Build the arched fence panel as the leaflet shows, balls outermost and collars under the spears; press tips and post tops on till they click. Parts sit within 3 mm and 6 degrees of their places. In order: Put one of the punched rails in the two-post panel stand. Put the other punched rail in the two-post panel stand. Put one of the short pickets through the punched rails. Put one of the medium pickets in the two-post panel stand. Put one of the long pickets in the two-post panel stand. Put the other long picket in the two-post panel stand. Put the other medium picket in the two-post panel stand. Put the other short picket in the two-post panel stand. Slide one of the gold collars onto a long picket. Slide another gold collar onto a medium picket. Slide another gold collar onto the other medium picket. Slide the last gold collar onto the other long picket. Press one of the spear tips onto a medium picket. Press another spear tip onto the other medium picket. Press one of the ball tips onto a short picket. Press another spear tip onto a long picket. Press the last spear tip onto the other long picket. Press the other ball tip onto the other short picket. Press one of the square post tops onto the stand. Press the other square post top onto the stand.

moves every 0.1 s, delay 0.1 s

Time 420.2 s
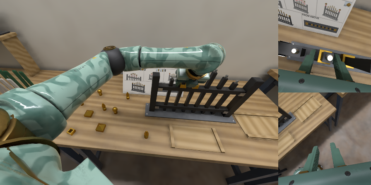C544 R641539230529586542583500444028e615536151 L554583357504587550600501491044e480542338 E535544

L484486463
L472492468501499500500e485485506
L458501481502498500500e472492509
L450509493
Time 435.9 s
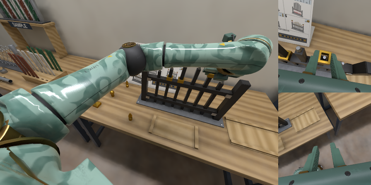C544 R641539230529586542583500444028e616536152 L581566357523569569594501467028e497536330 E535544

L500503500
L500498500
L500497501
L499498500
L499504499
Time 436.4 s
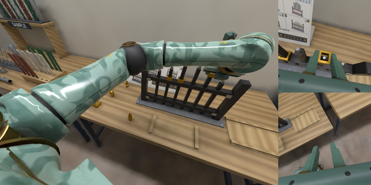C544 R641539230529586542583500444028e615536151 L581565357523570568594502467028e497535329 E535544

L499509499
L500508500
hold
hold
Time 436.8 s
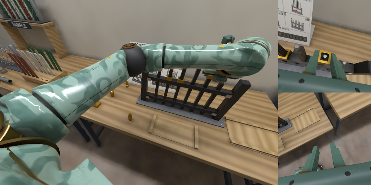C544 R641539230529586542583500444028e615536151 L581568357523570568594501467028e497537329 E535544

hold
L499511500
L499522500
L500526500
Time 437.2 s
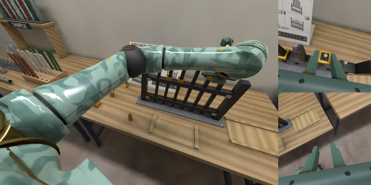C544 R641539230529586542583500444028e615536151 L581571357523570568594502467028e497538330 E535544

L500523499
L500518499
L499513500
L499506500
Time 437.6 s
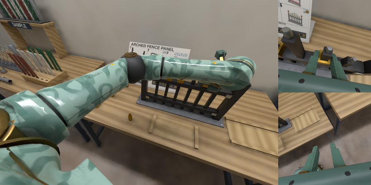C544 R641539230529586542583500444028e615536151 L581580357523570568594502467028e497543329 E535544

hold
hold
L500501500500500500516
hold
hold
